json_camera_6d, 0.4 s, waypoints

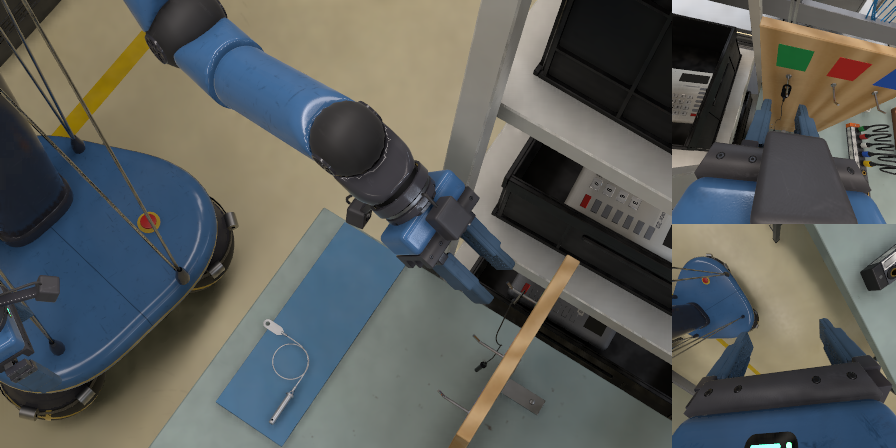R -383 158 1317, 21 39 90, 48 76 -44, 94. L 164 57 1121, 69 64 34, -55 77 -32, 36. Base. Camera 1410, 0 -38 -92
{"right": {"position": [-0.383, 0.158, 1.317], "rotation": [0.853, -0.521, 0.025, 0.476, 0.759, -0.444], "gripper": 0.094}, "left": {"position": [0.164, 0.057, 1.121], "rotation": [0.468, -0.031, -0.883, -0.555, 0.767, -0.321], "gripper": 0.036}, "base": [0.000, 0.000, 0.000]}

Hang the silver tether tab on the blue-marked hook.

{"right": {"position": [-0.384, 0.157, 1.317], "rotation": [0.853, -0.521, 0.025, 0.476, 0.759, -0.445], "gripper": 0.094}, "left": {"position": [0.142, 0.042, 1.124], "rotation": [0.463, -0.022, -0.886, -0.558, 0.770, -0.311], "gripper": 0.036}, "base": [0.000, 0.000, 0.000]}
